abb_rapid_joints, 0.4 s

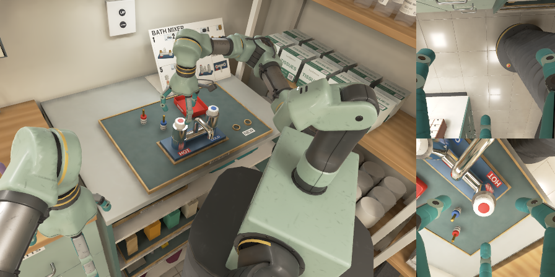R joints 101 55 -85 114 -122 125 118, 434 -281 204, 0 1 -100, 21 98 1, 96, tips 0 -60 147, 47 27 147, -47 27 147. L joints 116 54 -88 121 -109 126 -64, 378 246 271, 0 0 -100, 0 -100 0, 142, tips 0 82 147, 71 -41 147, -71 -41 147. Torso joints 373. Base. Camera 115 401 818, 21 -69 -69, -90 -42 14
T_ROB_R: MoveAbsJ [101.4,55.5,-84.8,113.7,-121.7,124.7,118.1], vmax, fine, tool0;
T_ROB_R: g_MoveTo 96.2;
T_ROB_R: Set_thumb [0.0,-60.5,146.7];
T_ROB_R: Set_index [46.7,27.0,146.8];
T_ROB_R: Set_middle [-46.7,27.0,146.8];
T_ROB_L: MoveAbsJ [115.7,53.6,-88.0,121.1,-109.5,126.0,-64.2], vmax, fine, tool0;
T_ROB_L: g_MoveTo 142.1;
T_ROB_L: Set_thumb [0.0,82.0,146.6];
T_ROB_L: Set_index [71.1,-41.1,146.5];
T_ROB_L: Set_middle [-71.1,-41.0,146.5];
Set_torso [373.2];
Set_base [0.0,0.0,0.0];

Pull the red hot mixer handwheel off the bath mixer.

T_ROB_R: MoveAbsJ [100.8,56.4,-85.1,114.0,-122.2,124.2,118.1], vmax, fine, tool0;
T_ROB_R: g_MoveTo 75.4;
T_ROB_R: Set_thumb [0.0,-47.5,146.8];
T_ROB_R: Set_index [37.2,21.7,146.8];
T_ROB_R: Set_middle [-37.2,21.7,146.8];
Set_base [-0.1,0.0,0.0];
